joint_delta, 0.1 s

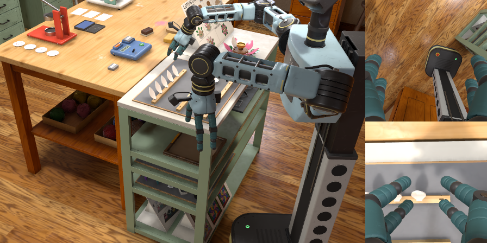R joints 59 82 -62 95 -110 69 -49, 519 -507 989, 37 -18 -91, -43 -90 0, 38, tips 19 -27 131, 19 27 131, -19 27 131, -19 -27 131. L joints -15 127 26 99 -53 90 -53, 431 349 1190, 0 0 -100, 24 -97 0, 112, tips 19 66 131, 19 -66 131, -19 -66 131, -19 66 131. Torso joints 738. Base. Camera 490 1308 1918, -1 -81 -59, -100 -1 3

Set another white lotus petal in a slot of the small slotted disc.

R487463490482469481520501i500500500r500500500 L501500500501500500500500 B500500500
